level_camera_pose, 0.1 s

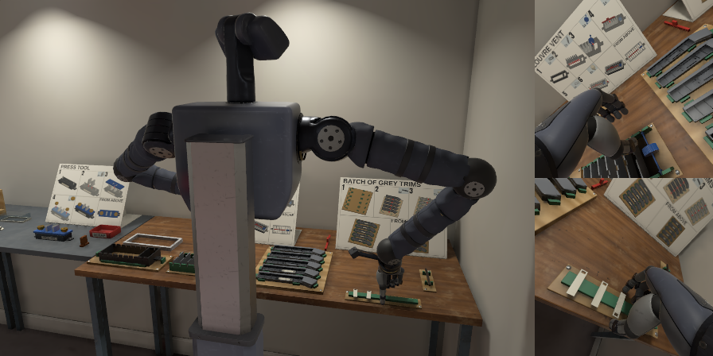R 352 682 1150, 0 100 0, 33 0 94, 35, tips 15 12 125, 15 81 126, 6 43 75, -10 40 66, -21 39 59. L -129 581 1384, 0 100 0, -29 0 -96, 44, tips 15 -18 124, 21 -76 125, 4 -76 125, -13 -77 122, -28 -79 109. Base. Camera 705, 0 25 97, 100 2 0
R588671537500600500533500594035t500500500i500500500m500500500r500500500l500500500 L468645596500600500471500404044t500500500i500500500m500500500r500500500l500500500 B500500500

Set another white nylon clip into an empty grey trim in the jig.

R588671537500600500533500594026t500506500i500495500 Lr500499500
